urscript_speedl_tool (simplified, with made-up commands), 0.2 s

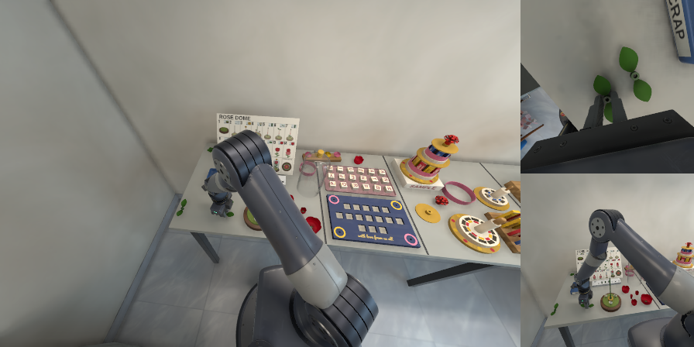R -164 765 397, -1 100 0, 29 0 96, 16. Base. Head 6 50. Camera 779, 0 77 64, 100 0 0

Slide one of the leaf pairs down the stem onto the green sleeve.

speedl(in_tool([0.001, 0.002, 0.001, 0.00, 0.00, 0.00]), a=5)
rq_move(224)
set_base([0.000, 0.000, 0.00])
set_head([0.00, 0.00])
